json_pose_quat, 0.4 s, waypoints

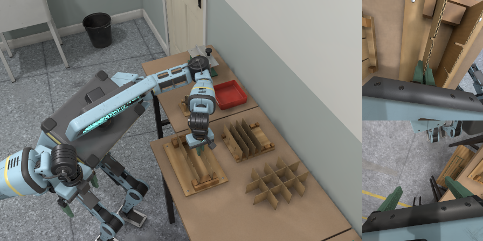R 312 -299 333, 0 0 -100, 0 100 0, 110. L 456 219 68, 0 0 -100, -62 -78 0, 3. Base. Camera 912 -611 1323, -37 56 -74, 86 51 -4
{"right": {"position": [0.312, -0.299, 0.333], "rotation": [0.000, 0.000, 1.000, 0.000], "gripper": 0.110}, "left": {"position": [0.456, 0.219, 0.068], "rotation": [0.001, -0.945, 0.328, 0.000], "gripper": 0.003}, "base": [0.000, 0.000, 0.000]}

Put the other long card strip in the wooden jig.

{"left": {"position": [0.456, 0.219, 0.040], "gripper": 0.018}}
